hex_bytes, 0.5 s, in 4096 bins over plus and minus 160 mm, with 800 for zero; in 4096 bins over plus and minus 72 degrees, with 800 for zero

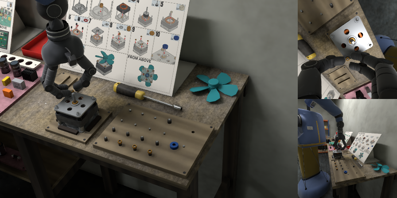R -271 704 957, 0 100 -1, -90 0 -44, 10, tips 0 -17 159, 15 16 161, -15 15 160. Camera 766, -5 62 79, 100 7 0

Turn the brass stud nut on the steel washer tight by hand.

86A7DB80A801801550FFF80082E8048007BD7FF8007C4803
